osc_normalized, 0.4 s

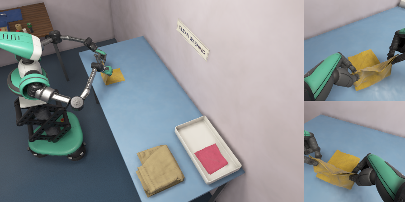R 594 -64 934, -10 41 -90, 99 -7 -14, 0, tips 15 40 125, 16 54 126, 6 45 63, -10 43 56, -22 42 51. L 602 69 932, -15 -40 -91, -99 6 14, 0, tips 15 -39 124, 17 -52 125, 6 -45 63, -10 -43 56, -22 -42 51. Base. Camera 312 -1521 2320, 28 57 -77, 91 -42 2

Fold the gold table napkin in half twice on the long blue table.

[-0.172, 0.000, -0.003, 0.000, 0.000, 0.000, 1.00, 0.000, 0.000, 0.000, 0.000, 0.000, 0.000, 0.000, 0.000, 0.000, 0.000, 0.000, 0.000, 0.000, 0.000, 0.000, -0.171, 0.002, 0.001, 0.000, 0.000, 0.000, 1.00, 0.000, 0.000, 0.000, 0.000, 0.000, 0.000, 0.000, 0.000, 0.000, 0.000, 0.000, 0.000, 0.000, 0.000, 0.000, 0.171, -0.006, 0.000]
